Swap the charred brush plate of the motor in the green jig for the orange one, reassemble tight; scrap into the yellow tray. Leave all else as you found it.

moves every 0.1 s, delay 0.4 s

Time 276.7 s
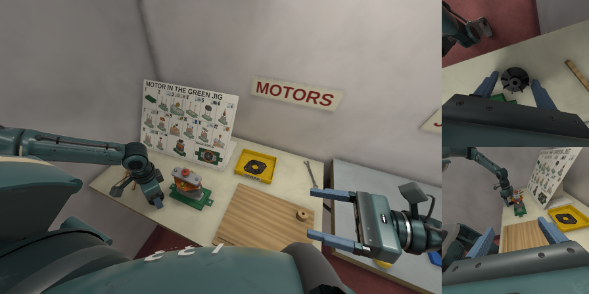C544 R555594294414531540542500591092e635562206 L448642328500600500442500582070e391548300 E524544

L500500500500500500460
L500500500500500500490
L500500500500500500490
L500494500500499500490
L501485500500498500500
L504472501500495500500
L509459501500491500500
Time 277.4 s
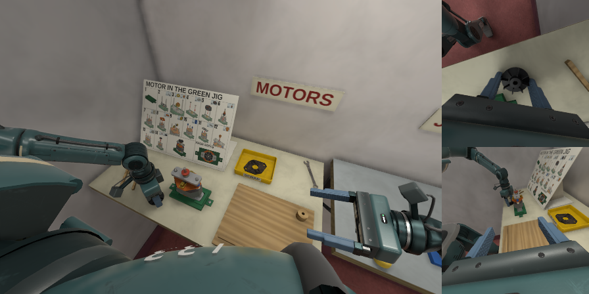C544 R555594294414531540542500591092e635562206 L448642328500600500442500582055e391548300 E524544

L514452502500488500500
L518451503499488501500
L523453504499488501500
Re500501500 L530456505500487500500e514490522
L536461505500487500500e521487530
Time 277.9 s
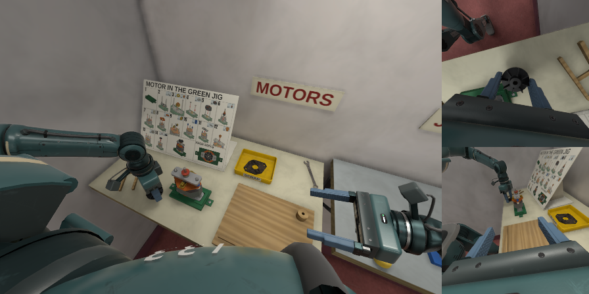C544 R555594294414531540542500591092e635562206 L449633329500600500438500578055e388546297 E524544

L540464506500487500500e526484533
L537474505500488500500
L530485505500490500500
L521499503500491500500
L510512502500493500500
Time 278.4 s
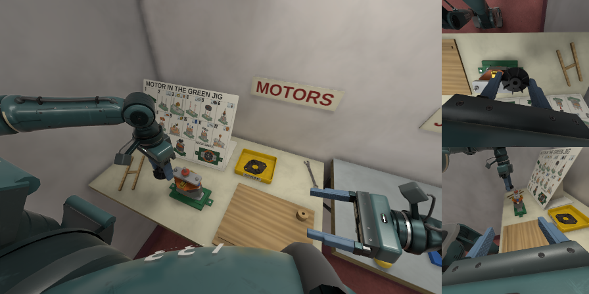C544 R554594294414531540542500591092e635562206 L464605331500600500420499560055e394541305 E524544

L503515500500496500500
L500509500
hold
L500500500
hold
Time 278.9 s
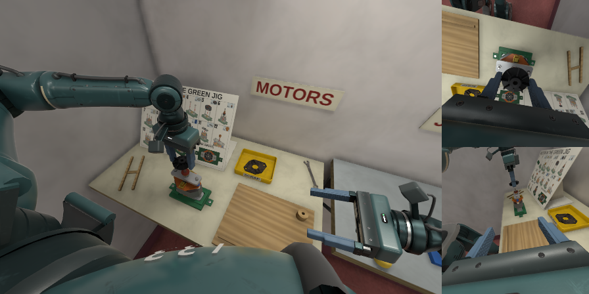C544 R554594294414531540542500591092e635562206 L478600333499600500410499544055e405537317 E524544

L501500500
L501501499
L501504499
L500507499
L500509500
L500510500
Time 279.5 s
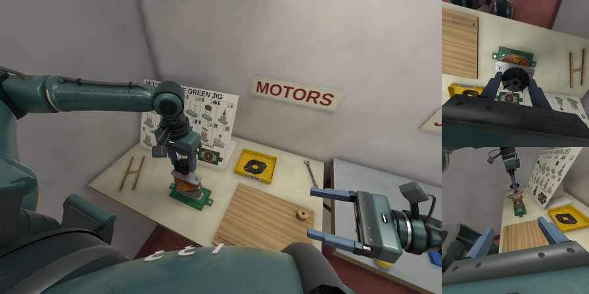C544 R555594294414531540542500591092e635562206 L479602332499600500410499543055e405538317 E524544

L500511499
L500510500
L500509500
L499513500
L499514500
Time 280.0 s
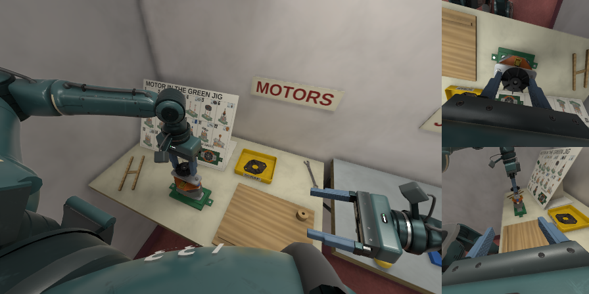C544 R555594294414531540542500591092e635562206 L479607332499600500410499543055e406539317 E524544

hold
L499511499
L499507499
L499502499
L499498499
L499495499
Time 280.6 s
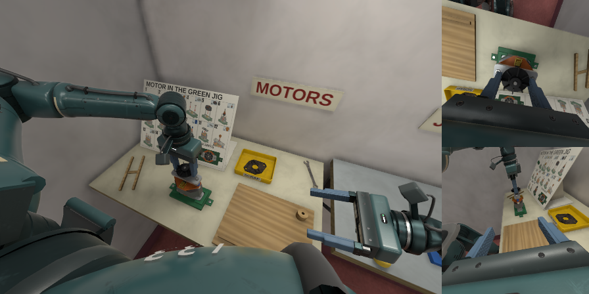C544 R554594294414531540542500591092e635562207 L479608333500600501410499543055e406540318 E524544

L500495500
hold
hold
L500500500
L500501500500500500517
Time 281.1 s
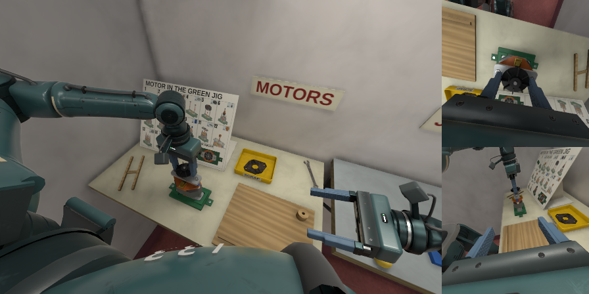C544 R555594294414531540542500591092e635561206 L479607332500600500410500543055e406540317 E524544

hold
hold
hold
L500499500
L500490500e499493499
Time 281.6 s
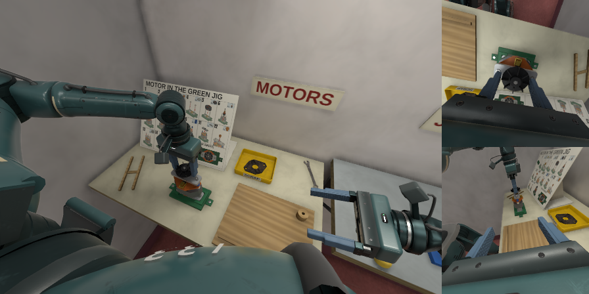C544 R555594294414531540542500591092e635561206 L479607332500600500410500543063e406540317 E524544

L499478499
L497464493
L493456485
L488457475
L485464468
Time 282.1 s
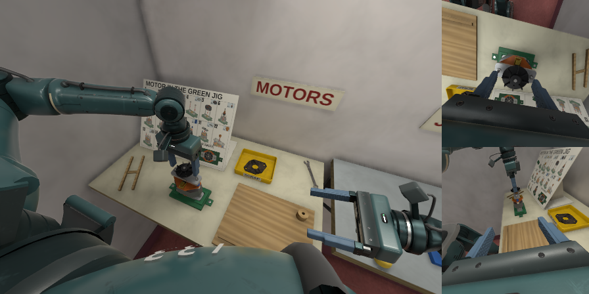C544 R555594294414531540542500591092e635561206 L479604332500600500410500543072e406539317 E524544

L486474471
L490483479
L495492489
L498498496
hold
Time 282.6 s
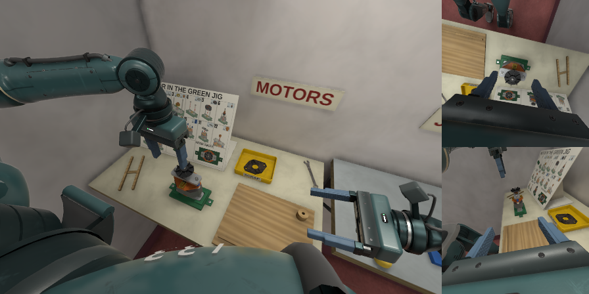C544 R555594294414531540542500591092e635561206 L473583321500600501410500543072e399535311 E524544

hold
hold
hold
hold
hold
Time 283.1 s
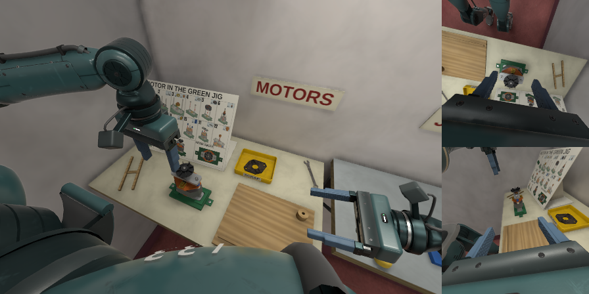C544 R554594294414531540542500591092e635561206 L471580316500600500410500543072e397535308 E524544

hold
hold
hold
hold
hold
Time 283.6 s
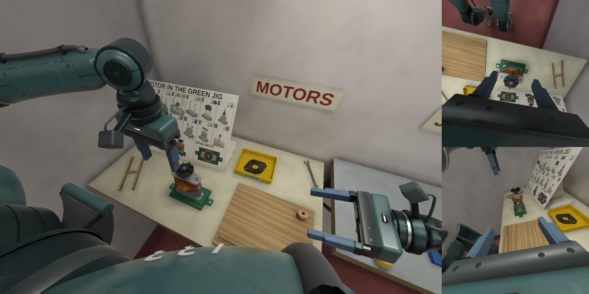C544 R555594294414531540542500591092e635561206 L471580316500600500410500543072e397534308 E524544

done
